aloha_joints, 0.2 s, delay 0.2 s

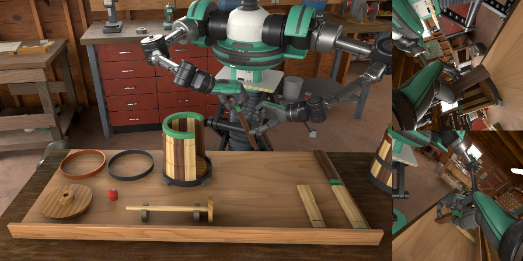R joints 86 14 -79 69 136 -81 -80, 426 103 1005, -25 31 -92, -60 70 39, 10, tips 15 35 125, 21 59 127, 4 59 127, -10 40 66, -22 39 60. L joints 69 81 -87 117 154 -48 -171, 398 141 925, 58 -68 -45, 76 65 0, 33, tips 15 -22 124, 24 -70 126, 6 -70 125, -10 -43 55, -22 -42 50. Torso joints 255. Base. Camera 1251 368 1440, -76 -39 -52, -45 90 -1
[1.207, 1.411, -1.517, 2.038, 2.683, -0.840, -2.981, 0.34, 0.015, -0.022, 0.124, 0.024, -0.070, 0.126, 0.006, -0.070, 0.125, -0.010, -0.043, 0.055, -0.022, -0.042, 0.050, 1.498, 0.249, -1.373, 1.202, 2.377, -1.412, -1.405, 0.10, 0.015, 0.035, 0.125, 0.021, 0.059, 0.127, 0.004, 0.059, 0.127, -0.010, 0.040, 0.066, -0.022, 0.039, 0.060, 0.255, 0.000, 0.000, 0.000]

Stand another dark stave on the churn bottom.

[1.207, 1.412, -1.517, 2.038, 2.683, -0.840, -2.981, 0.42, 0.015, -0.020, 0.124, 0.024, -0.075, 0.126, 0.006, -0.074, 0.125, -0.010, -0.042, 0.058, -0.022, -0.041, 0.053, 1.498, 0.249, -1.373, 1.202, 2.377, -1.412, -1.405, 0.00, 0.015, 0.045, 0.122, 0.021, 0.054, 0.126, 0.004, 0.054, 0.125, -0.010, 0.040, 0.066, -0.021, 0.039, 0.060, 0.255, 0.000, 0.000, 0.000]
